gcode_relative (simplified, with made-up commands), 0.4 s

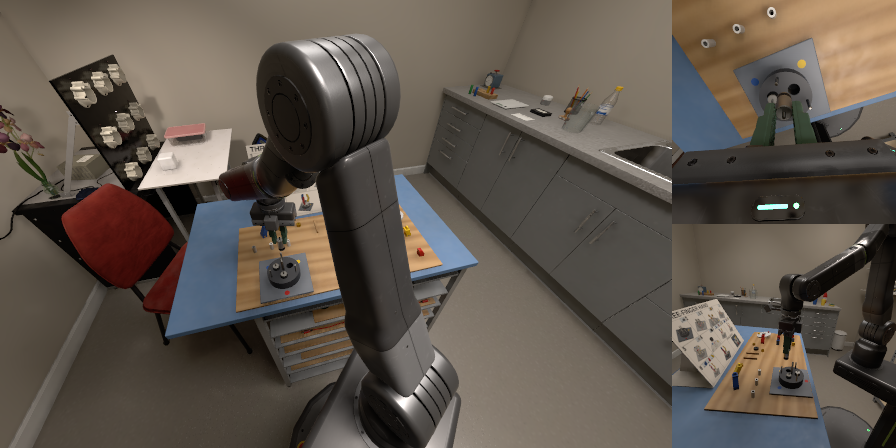R 235 442 157, 0 0 -100, 51 -86 0, 19. Base. Head 31 43. Camera -99 45 675, 62 38 -68, 52 -85 0

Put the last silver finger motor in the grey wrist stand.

G91 G1 X-0.8 Y-13.4 Z-48.3 A-0.4 B0.0 C-9.0 S0.0
